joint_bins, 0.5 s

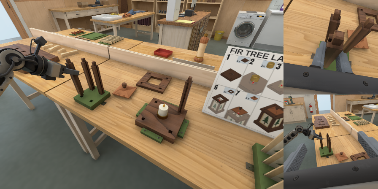R joints 71 41 -15 139 -105 76 25, 354 -80 454, 63 77 -11, 77 -61 19, 110. L joints 33 53 -10 94 -109 64 -15, 582 357 165, 74 -34 -58, -42 -91 0, 21. Torso joints 404. Base. Camera 125 9 438, 77 8 -64, 10 -100 0

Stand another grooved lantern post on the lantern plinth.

127 128 128 129 127 128 128 255 125 117 116 190 87 145 195 0 129 128 128 128
